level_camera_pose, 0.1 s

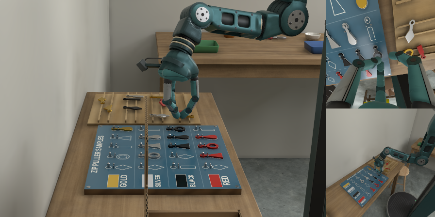R 46 445 1259, 3 100 0, 65 -2 76, 15, tips 0 -7 151, 27 16 153, -8 5 153. Base. Camera 1302, 1 33 95, 100 -2 0
R511611565503600500565498576015t500500500i500500500m500500500 B500500500

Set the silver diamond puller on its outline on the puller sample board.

R509611570502600500562499578013m503498499
